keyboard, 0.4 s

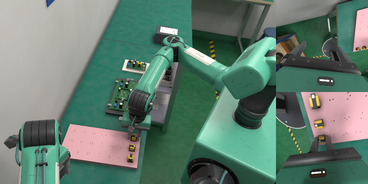R 81 883 735, 0 100 0, -100 0 9, 24. L -160 692 385, 0 100 0, 49 0 87, 110. Camera 915, 7 65 76, 99 -11 0

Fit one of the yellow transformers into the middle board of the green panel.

R> r29 w1 q1 x24
